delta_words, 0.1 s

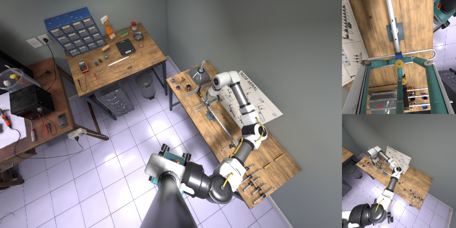R 306 917 465, 0 100 0, -98 0 18, 20, tips 0 -16 198, 16 7 199, -12 11 199. Base. Camera 1034, 0 93 36, 100 0 0

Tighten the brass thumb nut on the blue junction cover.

R left 1 up 1 near 1 cw 2 open 38t500538482i445478467m546464467 B500500500
